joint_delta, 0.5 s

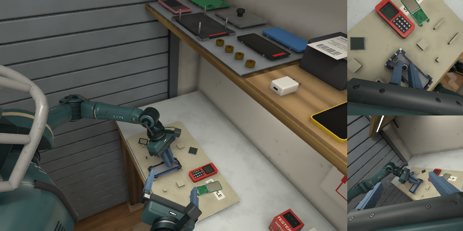R joints 21 18 -21 136 -125 65 16, 401 2 278, 46 87 -19, 78 -49 -39, 110. L joints 42 56 -49 102 -106 69 -18, 490 242 50, 25 -35 -90, -80 -60 1, 15. Torso joints 440. Base. Camera 252 -339 832, 30 70 -65, 93 -37 2

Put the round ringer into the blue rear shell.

L497498498496497495499497 B500500500
